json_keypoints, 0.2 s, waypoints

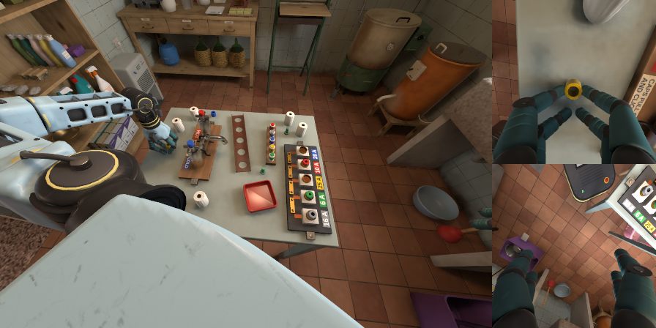R 388 -320 255, 0 0 -100, 38 93 0, 112, tips 19 -66 131, 19 66 131, -19 66 131, -19 -66 131. L 268 541 20, 0 0 -100, 64 -77 0, 18, tips 19 16 131, 19 -18 131, -19 -11 129, -19 10 129. Base. Head 35 57. Camera 109 41 546, 44 31 -84, 57 -82 0
{"right": {"points": [388.0, -320.0, 374.7, 363.1, -381.3, 254.8, 412.7, -259.3, 254.5], "thumb": [18.6, -65.9, 131.2], "index": [18.6, 65.7, 131.2], "middle": [-18.6, 65.7, 131.2], "ring": [-18.6, -65.7, 131.2]}, "left": {"points": [268.0, 541.1, 139.9, 280.3, 526.6, 19.9, 255.8, 555.9, 19.9], "thumb": [18.6, 16.2, 130.9], "index": [18.6, -18.3, 130.6], "middle": [-18.6, -10.5, 128.9], "ring": [-18.6, 9.9, 128.9]}, "base": [0.0, 0.0, 0.000], "head": [0.610, 0.995]}

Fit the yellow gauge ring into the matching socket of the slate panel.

{"right": {"points": [388.0, -320.1, 374.7, 363.0, -381.3, 254.8, 412.6, -259.2, 254.6]}, "left": {"points": [268.1, 541.0, 153.8, 275.6, 532.3, 33.8, 260.7, 550.0, 33.8], "thumb": [18.6, 12.6, 129.9], "index": [18.6, -13.8, 129.6], "middle": [-18.6, -11.7, 129.4], "ring": [-18.6, 11.8, 129.8]}, "base": [-0.2, 0.1, 0.000]}
